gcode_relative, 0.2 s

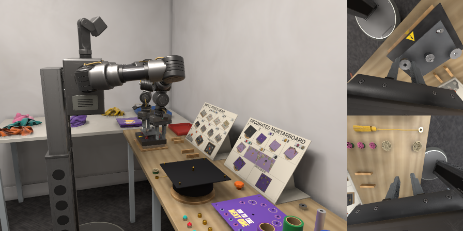R 417 -169 167, 0 0 -100, -95 -31 0, 29. L 387 126 130, 0 0 -100, 79 61 0, 28. Base. Camera 132 -1496 611, 25 94 -23, 97 -26 1

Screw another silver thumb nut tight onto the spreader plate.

T2 G91 G1 X0.1 Y-0.1 Z-4.0 A0.0 B0.0 C0.0 S20.6
